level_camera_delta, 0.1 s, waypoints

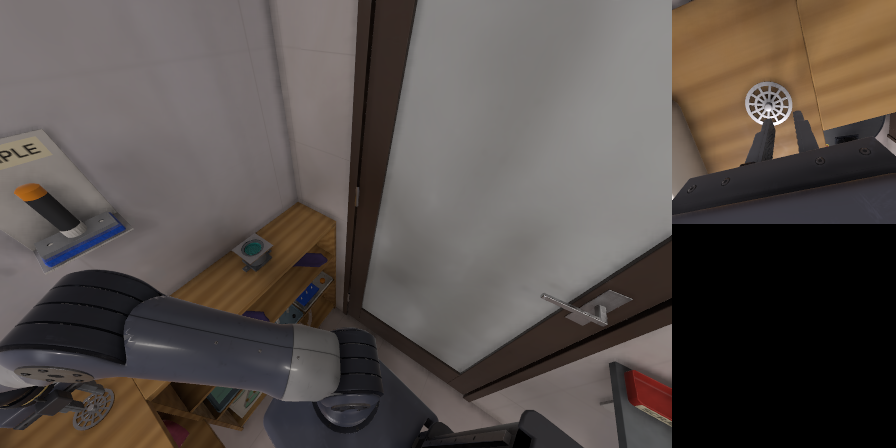R -560 635 89, 0 100 1, 60 -1 80, 28. Base. Camera 700, 0 70 72, 100 0 0

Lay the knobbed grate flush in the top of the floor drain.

R477515487500500500500 B501500500
